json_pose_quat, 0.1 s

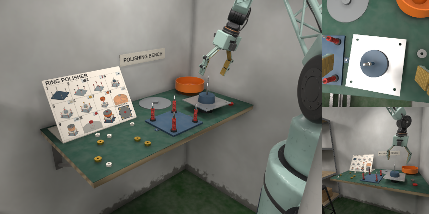R 779 -564 221, 27 15 -95, -9 -98 -18, 168. Base. Camera -85 608 625, 68 -62 -39, -67 -74 1
{"arm": {"position": [0.779, -0.564, 0.221], "rotation": [0.085, -0.986, 0.057, -0.134], "gripper": 0.168}, "base": [0.000, 0.000, 0.000]}

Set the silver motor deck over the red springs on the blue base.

{"arm": {"position": [0.779, -0.564, 0.182], "rotation": [0.084, -0.986, 0.057, -0.135]}}
